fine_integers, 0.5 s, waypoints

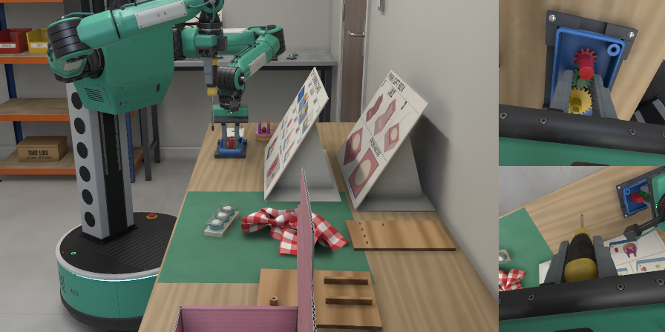R 630 -200 267, 0 -1 -100, -39 92 0, 29. L 564 -38 26, -1 0 -100, -81 -59 0, 24. Base. Camera 1679 -1422 582, -57 75 -34, 80 60 -1
62951,-19991,26705,6300,-30747,90,2875,56384,-3766,2598,-27983,14255,103,2388,0,0,0

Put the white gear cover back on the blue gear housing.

62954,-20029,26729,6301,-30747,94,87,55205,-2082,6797,-27978,14257,127,2987,-14,21,1
